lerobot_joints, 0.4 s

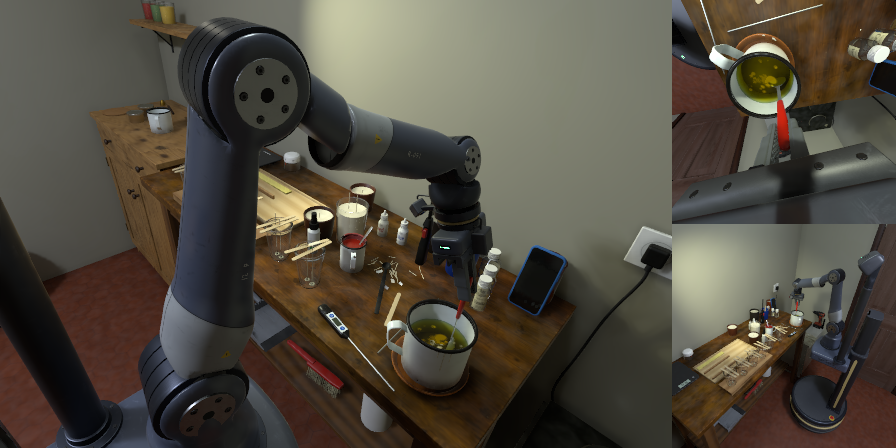R joints 12 20 88 -21 66 -101, 469 -159 192, 4 -34 -94, 99 13 0, 15. Torso joints 532. Base. Camera -37 -328 618, 61 58 -54, 71 -71 4
{"j1.pos": 11.7, "j2.pos": 20.5, "j3.pos": 88.2, "j4.pos": -20.8, "j5.pos": 66.2, "j6.pos": -101.5, "grip.pos": 14, "t1.pos": 531.7, "forward.pos": 0.0, "left.pos": 0.0, "turn_left.pos": 0.0}

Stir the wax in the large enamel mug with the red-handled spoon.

{"j1.pos": 6.4, "j2.pos": 14.1, "j3.pos": 96.2, "j4.pos": -21.4, "j5.pos": 66.2, "j6.pos": -95.7, "grip.pos": 7, "t1.pos": 531.7, "forward.pos": -0.1, "left.pos": 0.2, "turn_left.pos": 0.0}
